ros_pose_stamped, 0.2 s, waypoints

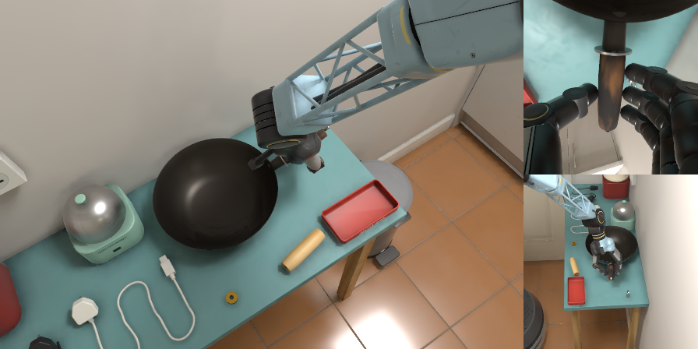R 713 195 110, 42 -17 -89, 82 51 28, 30, tips 0 -28 176, 30 25 178, 0 25 178, -30 25 178. Base. Camera 189 244 894, 50 5 -86, -3 -100 -7
pose: {position: {x: 0.7133, y: 0.1950, z: 0.1096}, orientation: {x: 0.496, y: 0.837, z: 0.034, w: 0.227}}
gripper: {position: 0.0301}
thumb: {thumb_x: 0.0000, thumb_y: -0.0282, thumb_z: 0.1757}
index: {index_x: 0.0303, index_y: 0.0253, index_z: 0.1780}
middle: {middle_x: 0.0000, middle_y: 0.0252, middle_z: 0.1777}
ring: {ring_x: -0.0303, ring_y: 0.0254, ring_z: 0.1779}
base: {forward: 0.0000, left: 0.0000, turn_left: 0.000}

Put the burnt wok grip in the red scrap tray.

pose: {position: {x: 0.7133, y: 0.1950, z: 0.1097}, orientation: {x: 0.496, y: 0.837, z: 0.034, w: 0.227}}
gripper: {position: 0.0289}
thumb: {thumb_x: 0.0000, thumb_y: -0.0232, thumb_z: 0.1747}
index: {index_x: 0.0303, index_y: 0.0233, index_z: 0.1780}
middle: {middle_x: 0.0000, middle_y: 0.0232, middle_z: 0.1778}
ring: {ring_x: -0.0303, ring_y: 0.0234, ring_z: 0.1779}
